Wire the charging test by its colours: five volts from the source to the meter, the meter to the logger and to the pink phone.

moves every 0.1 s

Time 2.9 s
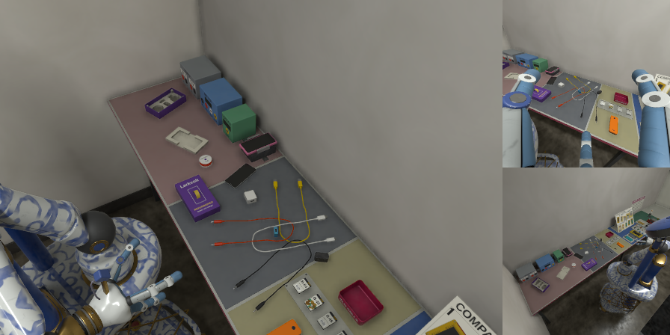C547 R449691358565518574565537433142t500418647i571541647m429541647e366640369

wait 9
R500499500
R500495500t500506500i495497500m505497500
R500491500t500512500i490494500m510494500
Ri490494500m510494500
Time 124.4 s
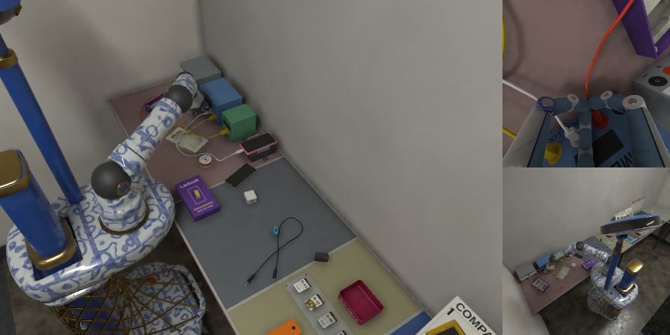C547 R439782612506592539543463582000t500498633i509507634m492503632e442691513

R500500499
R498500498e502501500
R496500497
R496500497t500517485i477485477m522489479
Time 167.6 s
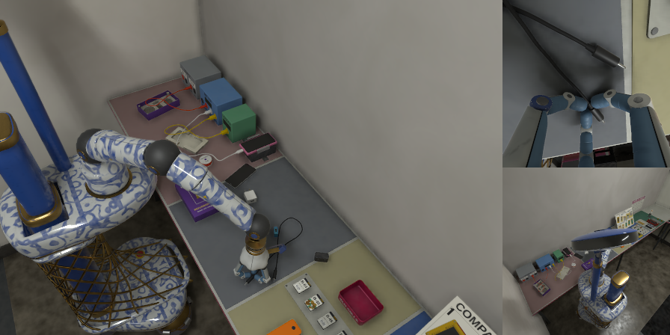C547 R503790409496600494476493403010t500493632i514508632m487508633e443681436

Rt500509493i485491489m516491488
Rt500515486i477486479m523486478
R500501500t500517485i476486476m523487477
Rt500516487i477486478m521489480
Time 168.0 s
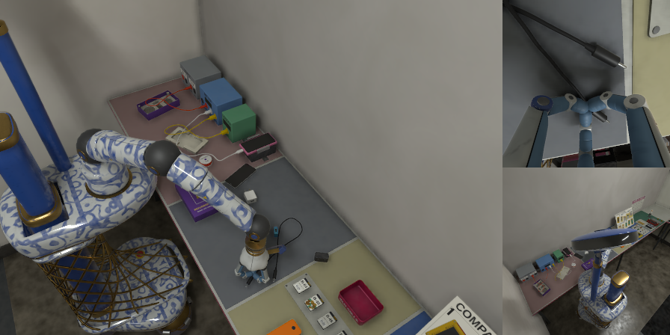C547 R503790409495600494475493403000t500496629i509505629m493503629e443682436

Rt500513491i482489485m518491485
Rt500510493i485491488m515492488
hold
R500499500t500511492i484491487m516492487
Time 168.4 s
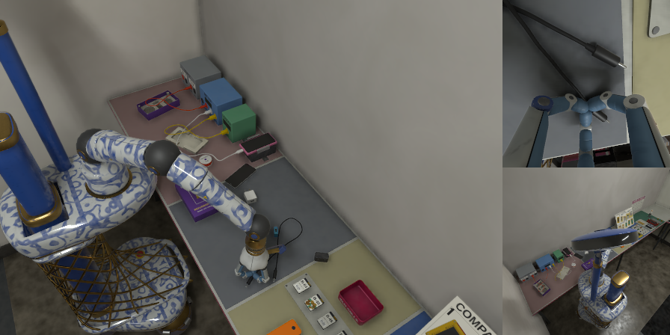C547 R503790409495600494475493403000t500496630i509505630m493503630e443681436

R500492500
R500485500
R499481500
R499482500
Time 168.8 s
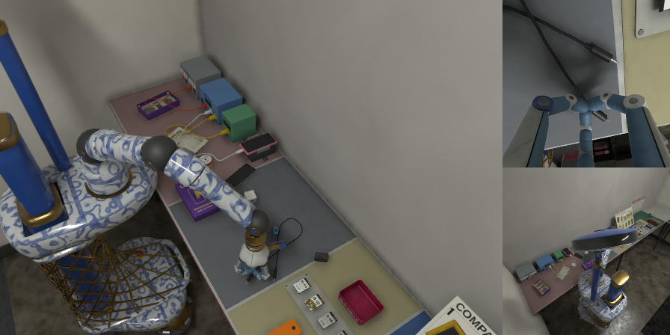C547 R503784409496600494475493403000t500496630i509505630m493503630e442678437

R500488500
Ri483490486
R500499500
Rt500512491
hold
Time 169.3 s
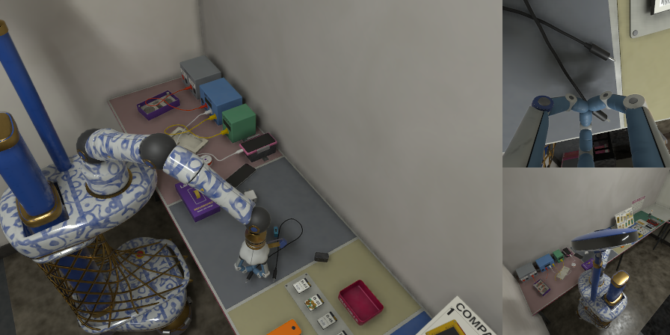C547 R503782409495600494476493403000t500496630i509505630m493503630e441676437

hold
R505484503499499499500m516491486
R510468507499498498500
R514458510498495496500
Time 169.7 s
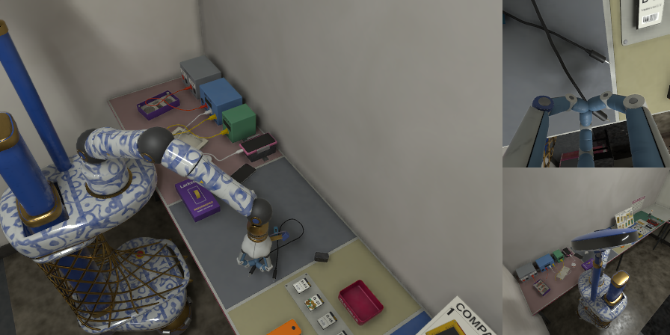C547 R506773411498600493478493403000t500496631i509505631m493503630e440673439

R516453510498492494500
R516449510497490493500e486475508
R515447510497488493500
R514448508496487493500t500513490i482489485m518491485
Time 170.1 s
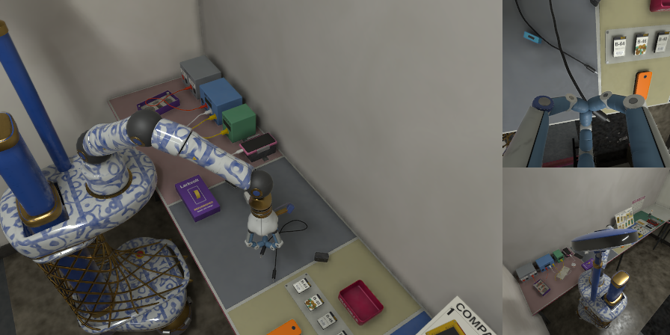C547 R513750415510599489493490401000t500496631i509505631m493503630e434662443

R514447508495486492500
R512447506494486492500t500512491i483490486m517491486
R510447505494486492500
R508448504493485492500
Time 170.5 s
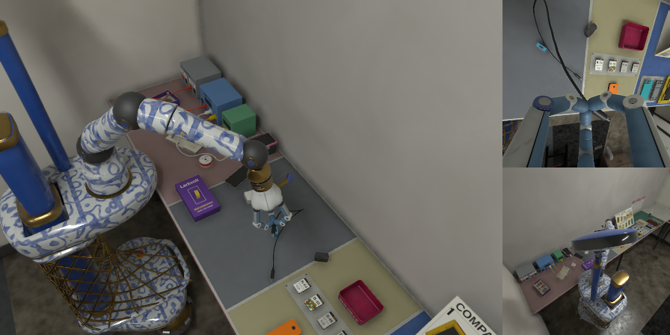C547 R518727418525595484513480403000t500496631i509505631m493503631e427651448

R507448502492484492500i482490485m517491485e478481506
R506447501491484492500e478483505
R504448500490485492500t500513489i481489484m518490484e479484507
R503448500490486492500i482489484m518491484
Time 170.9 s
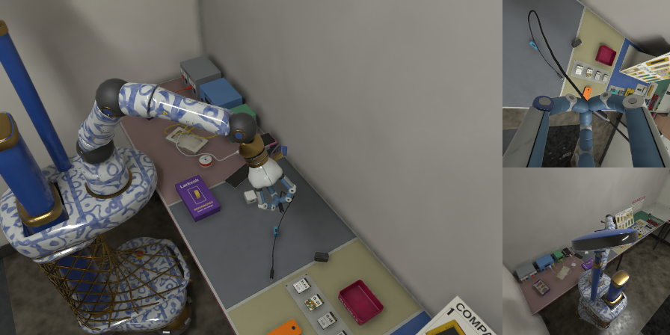C547 R521704418541588479531464412000t500496631i509505631m493503631e418644451

R503447501489486493500t500513490i482490485m517491485
R503447500488486493500
R502447500488486493500
R501447500488487493500
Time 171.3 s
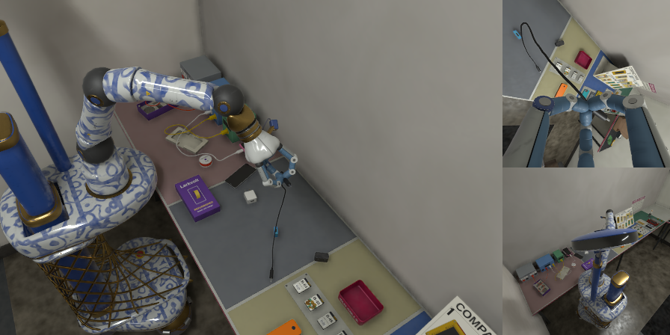C547 R522683418554580474542448426000t500496631i509505631m493503631e410638455

R500448500488488493500
R500446500487489493500
R500445501487490493500e488495504
R499446501488491493500t500515488i480488482m519489482
